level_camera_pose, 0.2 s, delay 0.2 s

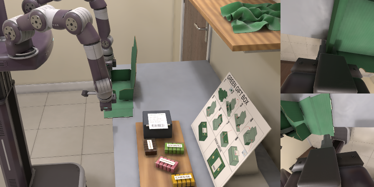R -167 851 1392, -2 84 55, 6 55 -83, 0. L -193 888 1771, -1 100 0, 7 0 -100, 13. Base. Camera 1768, -1 49 87, 100 2 0
R458713598498584555506555417000 L452722693499600500507500400013 B500500500

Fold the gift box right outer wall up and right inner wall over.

R458730595496578562506562422000 L452722693499600500507500400009
